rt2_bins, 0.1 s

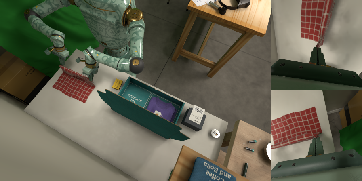R 477 -147 892, 36 -2 -93, -1 -100 1, 2. L 486 109 893, 37 0 -93, -93 0 -37, 2. Base. Camera 792 599 1864, -36 -17 -92, -46 89 2

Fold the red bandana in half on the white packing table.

0 121 128 122 128 130 128 245 121 128 122 127 129 128 255 128 128 128
